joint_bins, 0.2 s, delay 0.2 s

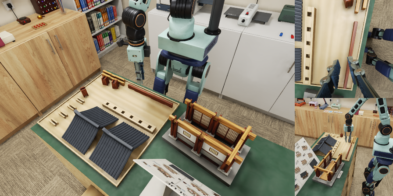R joints -13 16 -18 131 8 35 56, 381 -20 147, 0 0 -100, -92 -39 0, 23. Torso joints 433. Base. Camera 880 407 691, -54 -43 -72, -57 82 -6

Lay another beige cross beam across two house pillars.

153 137 124 127 141 122 110 43 128 128 128 128
